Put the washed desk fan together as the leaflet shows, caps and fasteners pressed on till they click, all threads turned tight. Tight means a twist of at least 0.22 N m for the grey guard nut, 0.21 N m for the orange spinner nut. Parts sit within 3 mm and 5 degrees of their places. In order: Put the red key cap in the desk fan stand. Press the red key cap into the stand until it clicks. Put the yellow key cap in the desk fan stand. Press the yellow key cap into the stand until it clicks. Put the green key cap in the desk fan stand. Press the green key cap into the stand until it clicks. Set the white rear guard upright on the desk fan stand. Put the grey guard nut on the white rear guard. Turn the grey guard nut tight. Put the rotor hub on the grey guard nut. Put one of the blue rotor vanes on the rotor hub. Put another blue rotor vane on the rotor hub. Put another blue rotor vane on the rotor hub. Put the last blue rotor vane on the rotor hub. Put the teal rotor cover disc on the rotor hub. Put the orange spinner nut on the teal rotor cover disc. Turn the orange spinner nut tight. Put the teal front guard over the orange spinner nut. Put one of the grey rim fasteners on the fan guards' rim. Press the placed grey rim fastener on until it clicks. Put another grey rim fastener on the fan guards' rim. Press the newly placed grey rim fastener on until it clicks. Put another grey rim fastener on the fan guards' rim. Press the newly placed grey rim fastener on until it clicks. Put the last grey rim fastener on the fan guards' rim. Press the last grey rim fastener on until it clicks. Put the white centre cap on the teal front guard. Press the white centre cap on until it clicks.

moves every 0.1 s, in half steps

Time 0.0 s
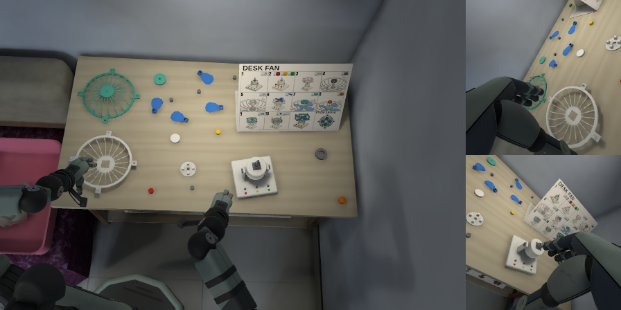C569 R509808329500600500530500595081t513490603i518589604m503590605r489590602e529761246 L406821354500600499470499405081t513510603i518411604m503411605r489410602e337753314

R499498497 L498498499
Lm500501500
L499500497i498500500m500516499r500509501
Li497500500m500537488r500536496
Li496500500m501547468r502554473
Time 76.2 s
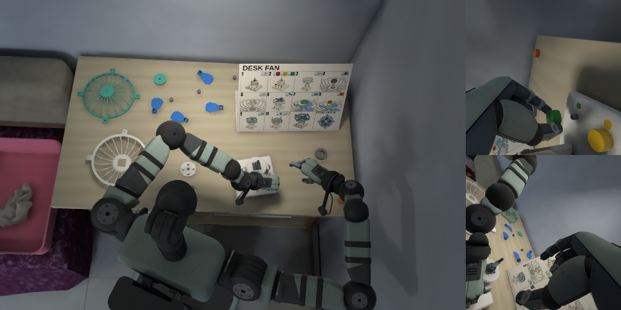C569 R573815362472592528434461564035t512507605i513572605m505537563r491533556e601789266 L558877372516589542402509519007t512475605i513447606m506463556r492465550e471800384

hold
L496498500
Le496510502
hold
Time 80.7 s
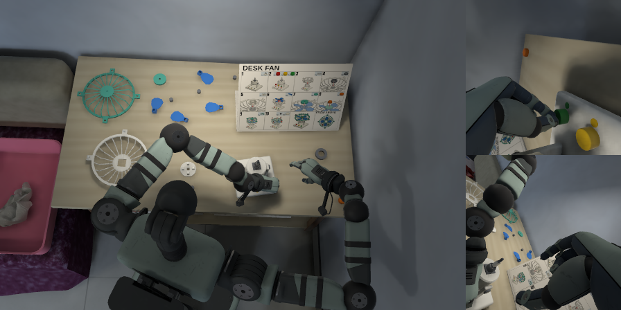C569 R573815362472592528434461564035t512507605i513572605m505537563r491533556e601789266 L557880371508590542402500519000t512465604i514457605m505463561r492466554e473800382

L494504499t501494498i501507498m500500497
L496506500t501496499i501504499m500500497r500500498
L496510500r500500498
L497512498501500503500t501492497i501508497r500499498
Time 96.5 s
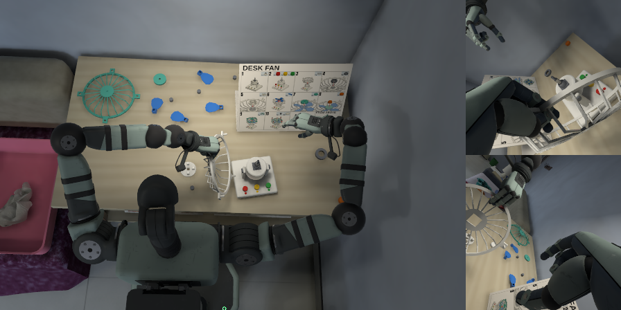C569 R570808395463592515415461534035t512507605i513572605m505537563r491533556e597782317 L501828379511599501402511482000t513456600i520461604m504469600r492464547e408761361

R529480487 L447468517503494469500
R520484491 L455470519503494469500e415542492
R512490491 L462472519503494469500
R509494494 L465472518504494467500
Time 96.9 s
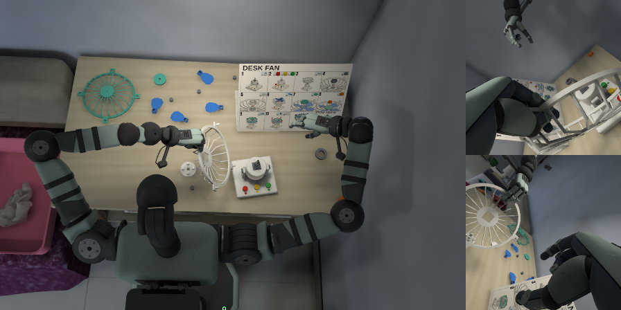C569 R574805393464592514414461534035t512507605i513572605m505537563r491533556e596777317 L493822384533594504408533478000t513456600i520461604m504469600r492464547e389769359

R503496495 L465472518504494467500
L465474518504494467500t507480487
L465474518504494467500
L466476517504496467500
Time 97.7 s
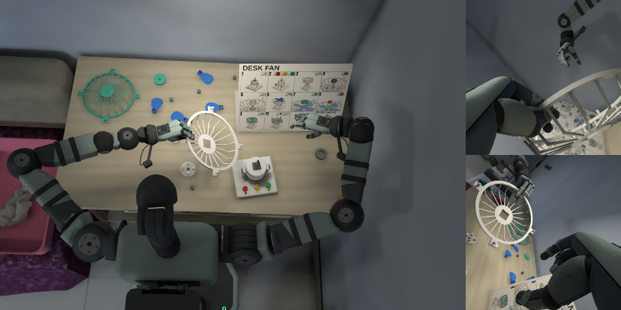C569 R574805393464592514414461534035t512507605i513572605m505537563r491533556e595776317 L487814389572568514436573474000t513456600i520461604m504469600r492464547e371789353

L531516484502494466500
L532516482503496464500
L532516482505496465500e529580532
L537520483504494467500e539588531
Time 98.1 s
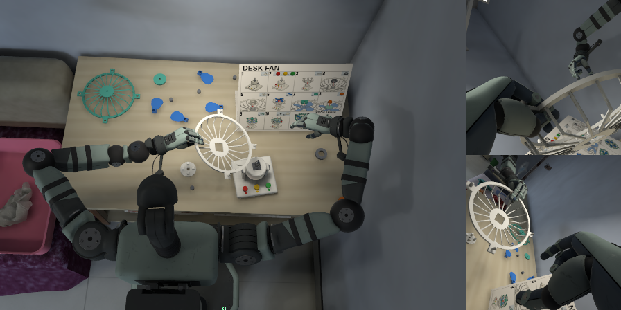C569 R574805393464592514414461534035t512507605i513572605m505537563r491533556e595776317 L495817386586548518457587474000t513456600i520462604m504469600r492464547e375803359

L553528479503494469500
L569538476503494472500
L581544475504496479500
L583544476502498485500t507479486
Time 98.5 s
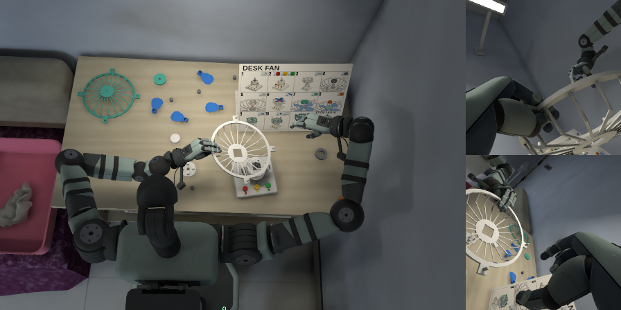C569 R575805393464592514414461534035t512507605i513572605m505537563r491533556e595776317 L511825382592532522474593475000t513456600i520462604m504469600r492464547e390822367

L571538480501498491500i494516491
L553530483501498494500
R495496497 L533518488e542534497
L521512492499500497500
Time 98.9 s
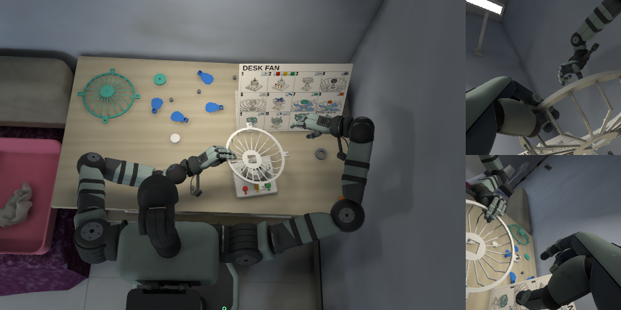C569 R574805393464592514414461534035t512507605i513572605m505537563r491533556e595776317 L521831380593528523477594475000t513456600i520462604m504469600r492464547e404833368

L512506496499500497500m499505497
L508504495
hold
L499500497
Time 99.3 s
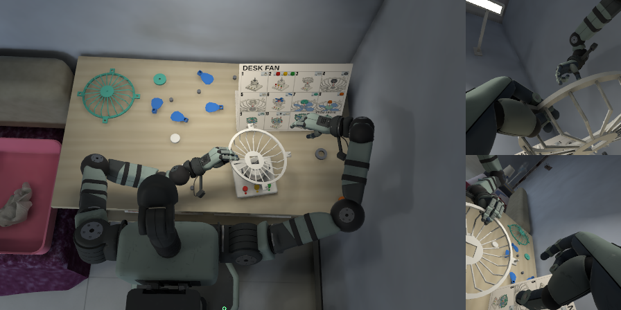C569 R575805393464592514414461534035t512507605i513572605m505537563r491533556e595776317 L523832379593528523478594475000t513456600i520462604m504469600r492464547e407835368

hold
hold
L504506500504500493500
L511516502507500488500
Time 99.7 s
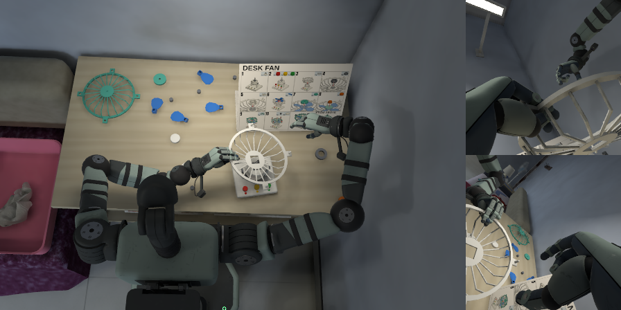C569 R574805393464592514414461534035t512507605i513572605m505537563r491533556e595776317 L524833380594525524481595476000t513456600i520462604m504469600r492464547e407836368

L510526499506500490500
L507534497504500493500i494517490
L501538498503500495500
L498538499
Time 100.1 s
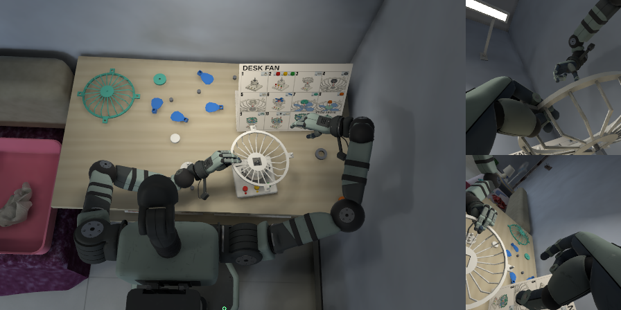C569 R574805393464592514414461534035t512507605i513572605m505537563r491533556e595776317 L526840380595520524485597479000t513456600i519462604m504469600r492464547e412842365

L498534499
L499526497
L499516497
L498510499
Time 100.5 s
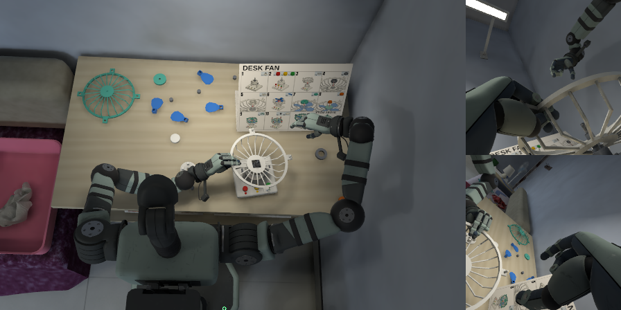C569 R574805393464592514414461534035t512507605i513572605m505537563r491533556e595776317 L526846380595520524485597479000t513456600i519462604m504469600r492464547e413845364

hold
hold
hold
L499500497
L502500497
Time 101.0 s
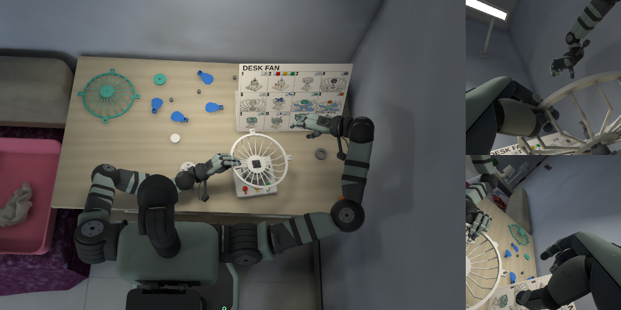C569 R574805393464592514414461534035t512507605i513572605m505537563r491533556e595776317 L526846380595520524485597479000t513456600i519462604m504469600r492464547e413846363

L502502497
L501504498
L499508497m499504497
L498508496
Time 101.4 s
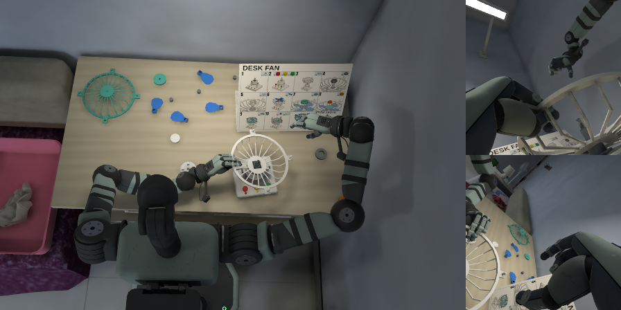C569 R574805393464592514414461534035t512507605i513572605m505537563r491533556e595776317 L527848380595520524485597479000t513456600i519462604m504469600r492464547e414846363

L497506498
Lm499504498
L498500499t506479486
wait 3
L497500498
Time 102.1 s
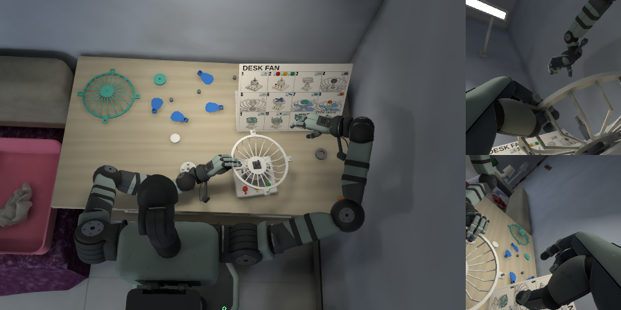C569 R574805393464592514414461534035t512507605i513572605m505537563r491533556e595776317 L527849380595520524485597479000t513456600i519462604m504469601r492464547e414847363

L495504497i494517490
L495506497
L495508497
L493508496
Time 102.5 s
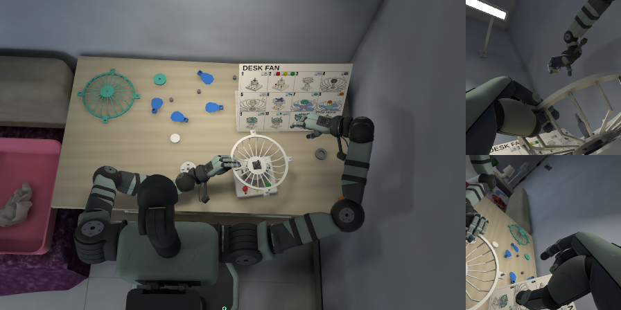C569 R574805393464592514414461534035t512507605i513572605m505537563r491533556e595776317 L526850380595520524485597479000t513456600i519462604m504469601r492464547e414847362

L493510496
L493510496
L493510496502502501500m500503498
L495510497
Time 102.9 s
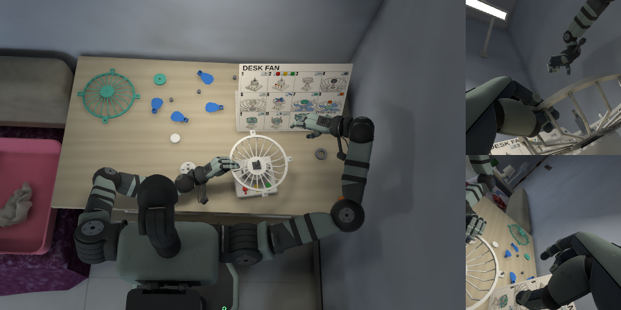C569 R574805393464592514414461534035t512507605i513572605m505537563r491533556e595776317 L525852379595520524485597480000t513456600i519462604m504469600r492464547e413848361

L495508497m499504498
L493508496t509478485i494516491m499506496
L493508496
L495506497e498510492
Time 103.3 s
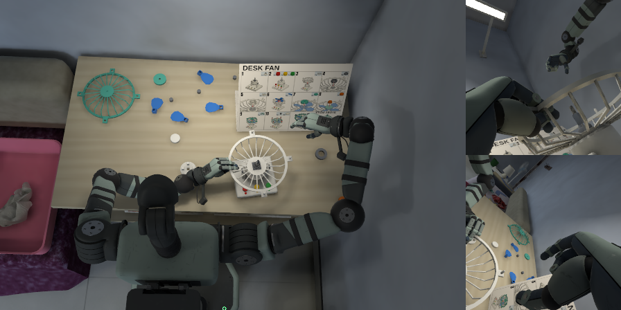C569 R575805393464592514414461534035t512507605i513572605m505537563r491533556e595776317 L524855379595520524485597480000t513455600i520461604m504469600r492464547e413849361

L495502497i493518489m499507495
hold
L498498496501500498500
Li494516491
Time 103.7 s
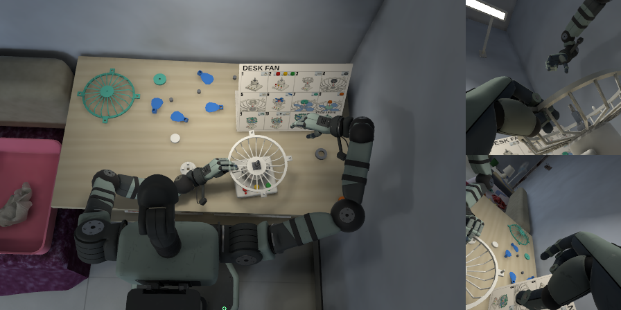C569 R575805393464592514414461534035t512507605i513572605m505537563r491533556e595776317 L524855379595520524485597480000t513455600i519463604m504470600r492464547e413850360

hold
Lt508479486m499506496
Lt504489494i497509496m500503498
Lt500500499i500501500m500499500
Lt501500500i501501500
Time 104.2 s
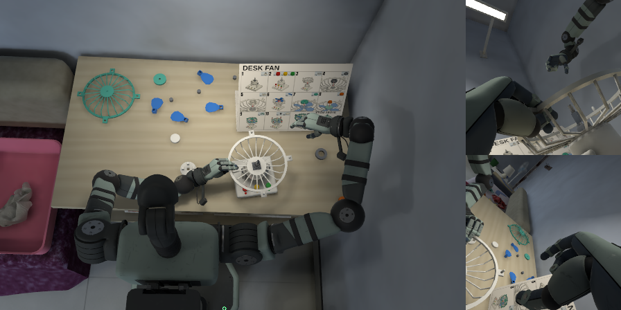C569 R574805393464592514414461534035t512507605i513572605m505537563r491533556e595776317 L524855379595519524485597480000t511457600i517460605m504470600r492464547e413850360

Lt502500500i502500500
Lt501500500m500498501
Lt500501500i501497501m500498501
L497498498t500507501i501494500m500492501r500500501
Lt500517503i501492500m500482504r500501504
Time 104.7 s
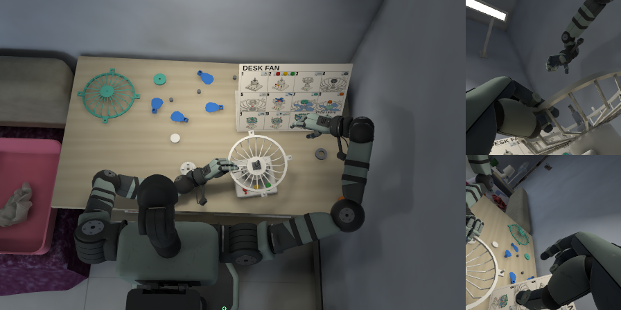C569 R574805393464592514414461534035t512507605i513572605m505537563r491533556e595776317 L524855379595519524485597480000t512457600i520459605m504469599r492464547e413850360

Lt500525504i502485502m499478505
Lt499527505i501483502m499479506r500501505
Lt499521502i501485500m501480503r500501504
Lt500515501i499487500m501484502r500501504
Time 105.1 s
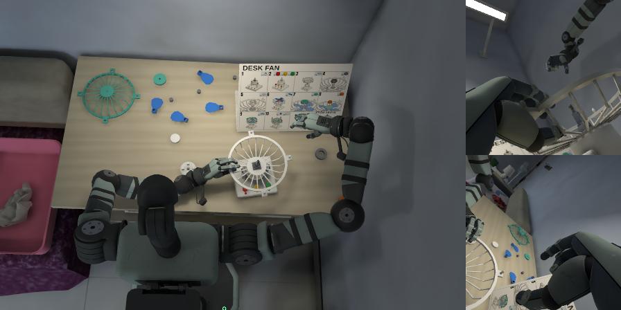C569 R574805393464592514414461534035t512507605i513572605m505537563r491533556e595776317 L524855379595519524485597480027t512482604i522441606m504445604r492465553e413850360

Lt500511500i499489499m501486501
Lt500506500i498494499m501492500
Lt500502500
Lt500500501
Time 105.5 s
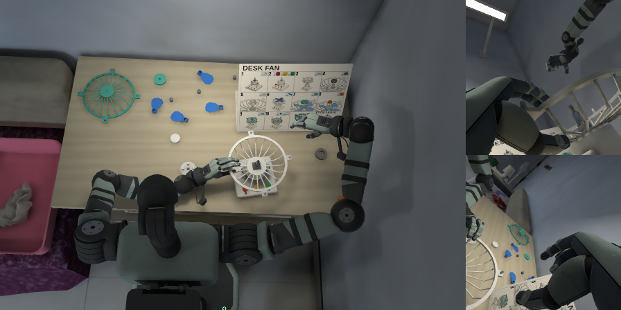C569 R574805393464592514414461534035t512507605i513572605m505537563r491533556e595776317 L524855379595519524485597480048t512492604i520432605m505431605r492466555e413850360

Lt500498500
hold
L498498499
hold
L498496499
hold
L497494501
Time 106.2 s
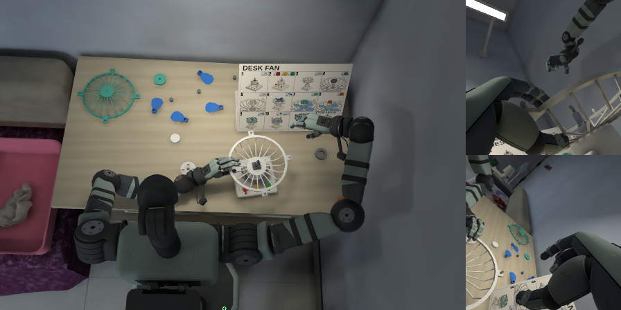C569 R574805393464592514414461534035t512507605i513572605m505537563r491533556e595776317 L524855379595519524485597480046t512490604i520431605m505431605r492466555e413850360

hold
L497494501
hold
L498494499
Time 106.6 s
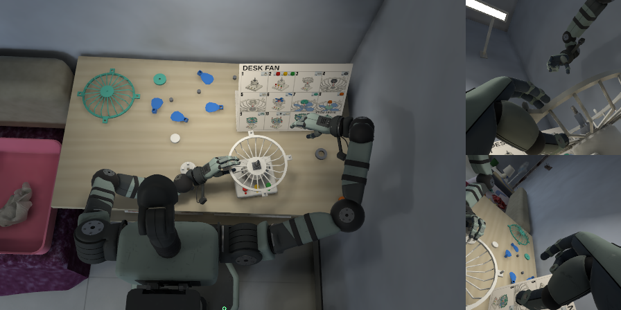C569 R574805393464592514414461534035t512507605i513572605m505537563r491533556e595776317 L524854379595519524485597480046t512490604i520431605m505431605r492466555e413850360

L498494499
hold
L497496501
hold
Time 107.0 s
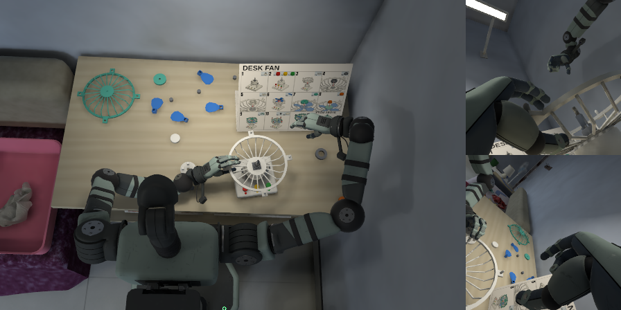C569 R574805393464592514414461534035t512507605i513572605m505537563r491533556e595776317 L524853380595519524485597480046t512490604i520431605m505431605r492466555e412849361

hold
L498498496
Rt500499500i500502501m500500501
Rt500495500i502506501m499501511
Rt500489500i505512500m499512529
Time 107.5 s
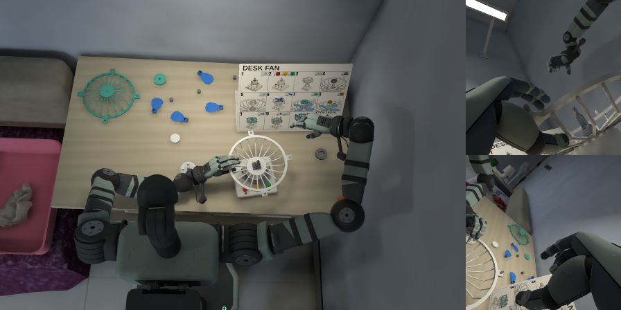C569 R574805393464592514414461534037t512506605i513574606m505537566r491533556e595776317 L524853380595519524485597480046t512490604i520431605m505431605r492466555e412849361

Rt500485499i505514499m499537539
Rt500488498i505511498m501546529
Rm501538514
Rm501522502
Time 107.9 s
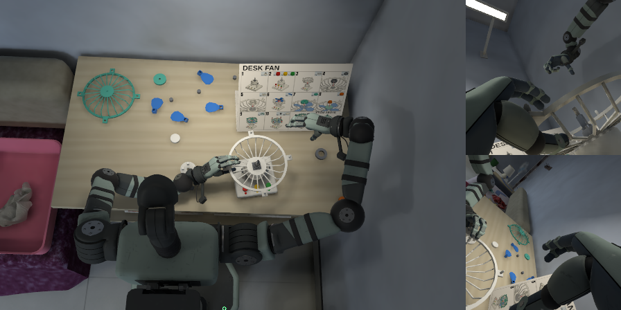C569 R574805393464592514414461534081t512491603i519589604m505580606r491533556e595776317 L524853380595519524485597480046t512490604i520431605m505431605r492466555e412849361

hold
hold
hold
R514526504499510497500t500508502i500493502m500498500 L482498496
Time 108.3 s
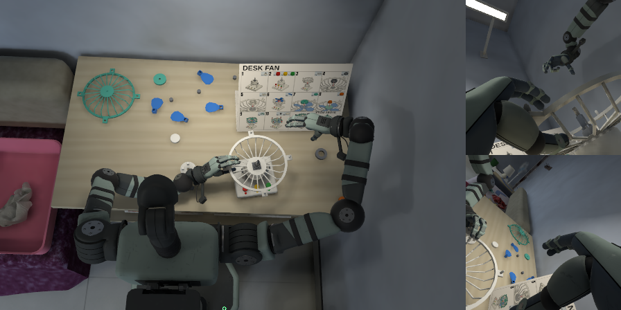C569 R574805393464592514414461534081t512490603i519589604m505589605r491533556e595776317 L524853380595519524485597480046t512490604i520431605m505431605r492466555e412849361

R530556512497520493500t500510502i500491502m500494500 L462496493
R542580519495532490500i500492501m500491500e519556495 L449496492
R551594524494542487500t500505500m500495500 L442496490t500502500i500498500m500498500
R555602525491550485500t500503500i501497500m500495500 L434496490t500503500i500497500m500497500
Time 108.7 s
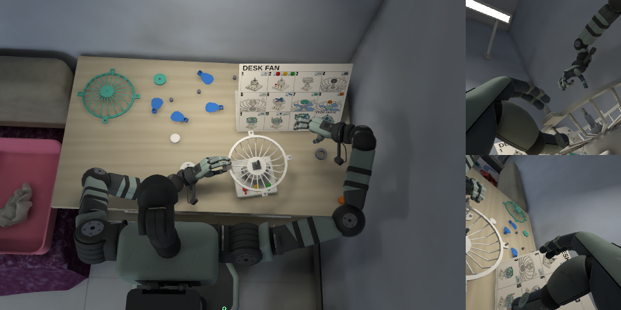C569 R584821398473595518422468553068t512500605i519580606m505581605r491533556e599787315 L514853378595520524485597480047t512491604i520431605m505431605r492466555e404847360

R555602525488554485500t501500500i501500500m500499500 L429492489i500497500
R555602525486558484500t501507501i500496500m500495500r500501498 L433482494498502503500
R554602526485560486500t500501500i500499500m500498500r500501500 L439468504496502507500
R553604528484558488500t500504500m500498500 L423458514494500513500e416432491
